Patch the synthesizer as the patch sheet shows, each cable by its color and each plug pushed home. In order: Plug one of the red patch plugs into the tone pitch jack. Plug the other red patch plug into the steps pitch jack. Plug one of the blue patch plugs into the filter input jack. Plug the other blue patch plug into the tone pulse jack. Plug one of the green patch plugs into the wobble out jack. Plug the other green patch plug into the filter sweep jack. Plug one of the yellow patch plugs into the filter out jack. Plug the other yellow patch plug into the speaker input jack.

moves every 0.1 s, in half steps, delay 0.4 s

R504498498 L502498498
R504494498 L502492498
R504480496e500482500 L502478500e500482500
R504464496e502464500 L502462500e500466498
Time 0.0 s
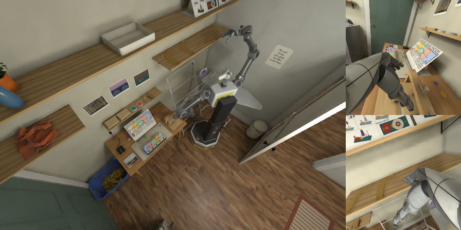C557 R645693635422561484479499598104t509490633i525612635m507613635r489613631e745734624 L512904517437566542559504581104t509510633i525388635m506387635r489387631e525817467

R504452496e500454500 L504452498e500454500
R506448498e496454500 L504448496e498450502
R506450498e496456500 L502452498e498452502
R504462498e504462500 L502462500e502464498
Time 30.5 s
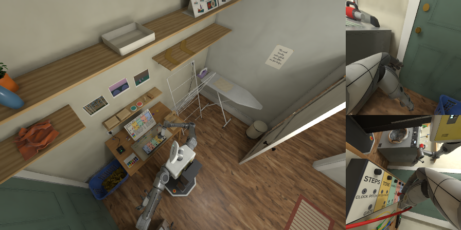C557 R450932440425564485518499402000t518541623i519560624m507548568r489546560e566911469 L405950249425566508514504599104t509510633i525388635m506387635r489387631e439863211

hold
hold
hold
hold
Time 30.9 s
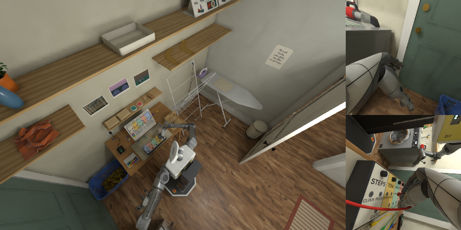C557 R450934440425564485518499402000t518541623i519561624m507548568r489546560e566912469 L405950249425566508514504599104t509510633i525388635m506387635r489387631e439863211

hold
hold
hold
hold
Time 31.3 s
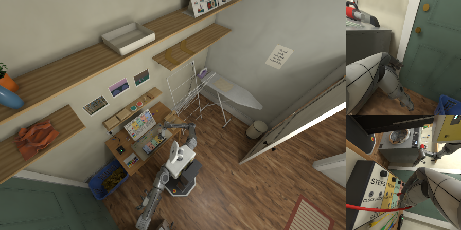C557 R450934440425564485518499402000t518541623i519561624m507548568r489546560e566912469 L405950249425566508514504599104t509510633i525388635m506387635r489387631e439863211

hold
hold
hold
hold
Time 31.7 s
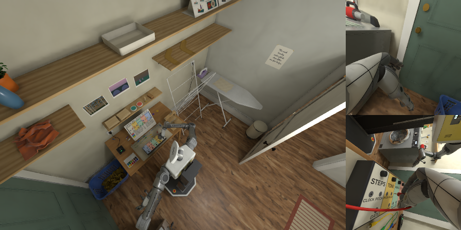C557 R450934440425564485518499402000t518541623i519561624m507548568r489546560e566912469 L405950249425566508514504599104t509510633i525388635m506387635r489387631e439863211

hold
hold
hold
hold
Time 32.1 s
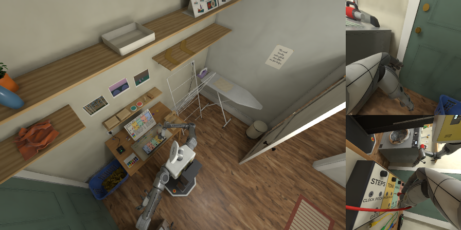C557 R450934440425564485518499402000t518541623i519561624m507548568r489546560e566912469 L405950249425566508514504599104t509510633i525388635m506387635r489387631e439863211

hold
hold
hold
hold
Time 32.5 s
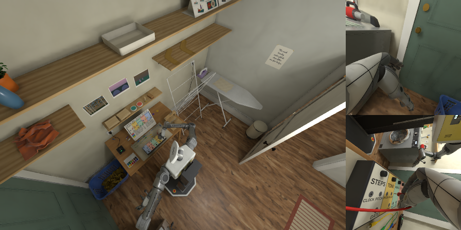C557 R450934440425564485518499402000t518541623i519561624m507548568r489546560e566912469 L405950249425566508514504599104t509510633i525388635m506387635r489387631e439863211

hold
hold
hold
R502506504
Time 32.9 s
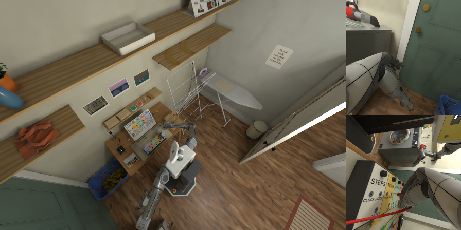C557 R450934440425564485518499402000t518541623i519561624m507548568r489546560e566912469 L405950249425566508514504599104t509510633i525388635m506387635r489387631e439863211

R500514508498500500500
R500514506
R500512504500500498500
R502512502500500498500
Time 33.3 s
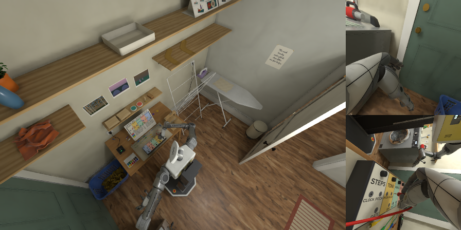C557 R450934440425564485518499402000t518541623i519561624m507548568r489546560e566912468 L405950249425566508514504599104t509510633i525388635m506387635r489387631e439863211

R502510500
R502508500
R502508500
R502508500
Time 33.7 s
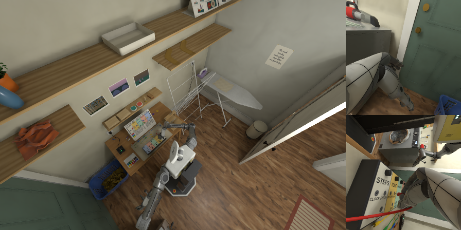C557 R449938441426565485518498402000t518541623i519561624m507548568r489546560e565913468 L405950249425566508514504599104t509510633i525388635m506387635r489387631e439863211

R502508500
hold
Rt501509497i502492496
Rt501510496i502490495
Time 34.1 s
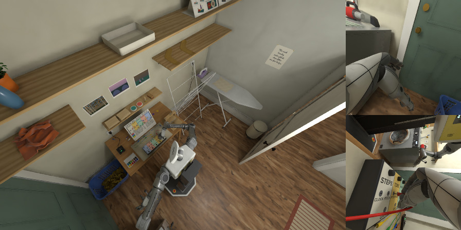C557 R450940441426565484518497402000t518541623i519560624m507548568r489546560e565914467 L405950249425566508514504599104t509510633i525388635m506387635r489387631e439863211

Rt501512495i502489494
Rt502515493i503485492m500500501
R502504500t503523488i505478486r500500501
R502510500t503527486i503474482
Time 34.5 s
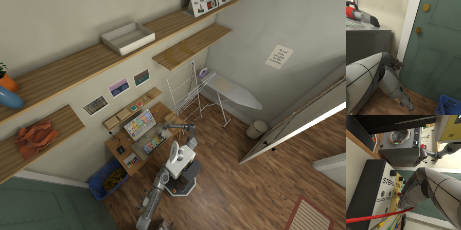C557 R450941441426565485518498402000t518541623i519561624m507548568r489546560e565914467 L405950249425566508514504599104t509510633i525388635m506387635r489387631e439863211

R502516502t504526486
R502518500t504527486m500500499r500500499
R502520500t504527486
R502520498t504527486
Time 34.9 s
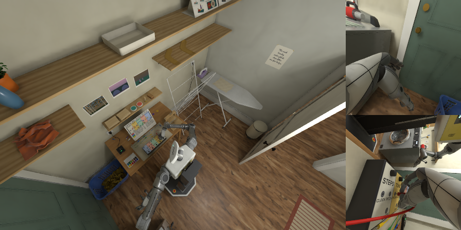C557 R450941441426565485518498402000t518542622i523561625m507548568r489546561e565914467 L405950249425566508514504599104t509510633i525388635m506387635r489387631e439863211

R502518500t504527486
Rt504528485
R502508500t504528485
Rt504528485
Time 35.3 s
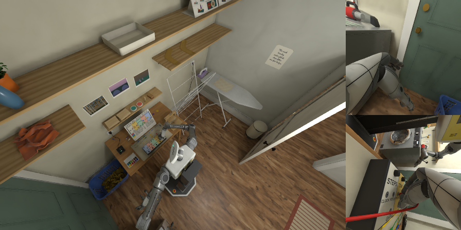C557 R450944441425565485518498402000t518541623i519561624m507548568r489546560e566915466 L405950249425566508514504599104t509510633i525388635m506387635r489387631e439863211

Rt504528485
R502502500t504528485
R502498500t503521490i504480487
Rt501507497i501493496
R504498500t500499500i499500500
R512488501i500501500
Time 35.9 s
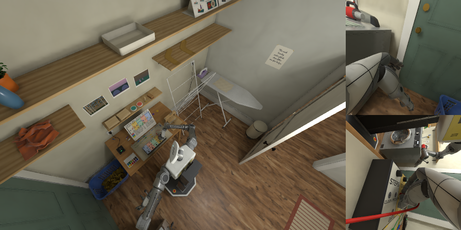C557 R450945441425565485518498402000t518541623i519560624m507548567r489546560e565916466 L405950249425566508514504599104t509510633i525388635m506387635r489387631e439863211

R524476503i500501500
R534460507498502496500m500500501r500500501
R540448512496506490500t500497500i500503500m500499505r500498504
R534442511493512482500t499494500i499506500m500498508r500499506
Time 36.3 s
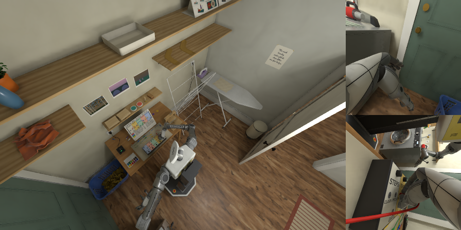C557 R450944441426565485518497402000t518540623i519561624m507548567r489546560e566915466 L405950249425566508514504599104t509510633i525388635m506387635r489387631e439863211

R524442511489516474500t499491499i499508499m500498508r500499506
R507444512489516472500t498490499i498510499m500500503r500499506
R495448516489516472500t498489500i498510500m500500502r500499505e475452531
R483454519487518469500t498489500i499511500m500501504
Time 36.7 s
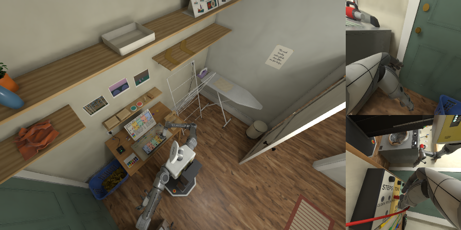C557 R457935443429569486514495401000t518539623i519563624m507547571r489545563e572908470 L405950249425566508514504599104t509510633i525388635m506387635r489387631e439863211

R475462525487518469500t498489502i499510502
R471474527489518470500t498489505i499511505
R467482531489518470500t498491505i500508505
R467486531489518472500t499495503
